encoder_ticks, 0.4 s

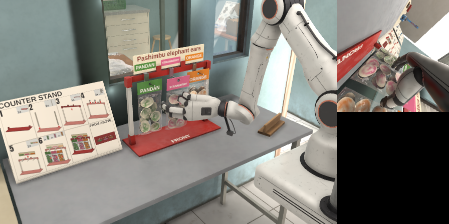R joints 6 43 127 -14 -100 -50, 692 106 175, 100 3 -1, -3 100 3, 116, tips 21 -4 176, 34 133 178, 9 133 178, -14 61 79, -31 59 72. Torso joints 575. Base. Camera -327 810 722, 76 -49 -43, -54 -84 -1
2111,2538,3490,1889,909,1475,116,21,-4,176,34,133,178,9,133,178,-14,61,79,-31,59,72,575,0,0,2048

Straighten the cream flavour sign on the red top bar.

2111,2537,3494,1890,907,1475,123,21,-6,176,34,138,178,9,139,178,-14,58,90,-30,56,81,575,0,0,2048
